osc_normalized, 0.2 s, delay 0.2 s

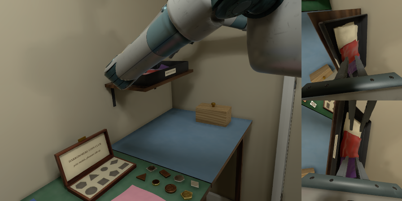R 773 -69 468, 51 43 -75, 69 32 65, 26. L 717 47 471, 70 -9 -70, 69 32 65, 26. Base. Camera -258 605 589, 85 -44 -30, -48 -87 -8

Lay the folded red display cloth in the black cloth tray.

[-0.001, 0.000, 0.004, 0.000, 0.000, 0.000, 0.60, -0.001, -0.002, 0.003, 0.000, 0.000, 0.000, 0.59, 0.000, 0.000, 0.000]
